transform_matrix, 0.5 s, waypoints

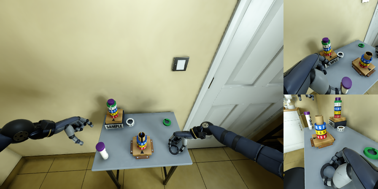R 414 -218 17, -47 40 -79, 64 77 0, 25, tips 16 19 124, 15 74 125, 6 44 73, -10 41 64, -21 39 58. L 423 241 216, -11 -49 -86, -98 21 1, 51, tips 15 -2 125, 15 -92 126, 6 -44 74, -10 -40 66, -22 -39 60. Base. Camera 135 -5 685, 76 -4 -64, -6 -100 0
right matrix: -0.606 0.641 -0.470 0.414 0.503 0.767 0.398 -0.218 0.616 0.005 -0.788 0.017; gripper: 0.025; thumb: 0.016 0.019 0.124; index: 0.015 0.074 0.125; middle: 0.006 0.044 0.073; ring: -0.010 0.041 0.064; little: -0.021 0.039 0.058
left matrix: -0.176 -0.978 -0.108 0.423 -0.846 0.207 -0.492 0.241 0.503 0.005 -0.864 0.216; gripper: 0.051; thumb: 0.015 -0.002 0.125; index: 0.015 -0.092 0.126; middle: 0.006 -0.044 0.074; ring: -0.010 -0.040 0.066; little: -0.022 -0.039 0.060
base: 0.000 0.000 0.000

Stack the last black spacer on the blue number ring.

right matrix: -0.606 0.641 -0.471 0.414 0.504 0.768 0.396 -0.219 0.616 0.003 -0.788 0.019; gripper: 0.010; thumb: 0.016 0.032 0.121; index: 0.017 0.061 0.122; middle: 0.006 0.044 0.067; ring: -0.010 0.041 0.058; little: -0.021 0.040 0.054
left matrix: -0.176 -0.978 -0.109 0.423 -0.846 0.207 -0.491 0.242 0.503 0.006 -0.864 0.216
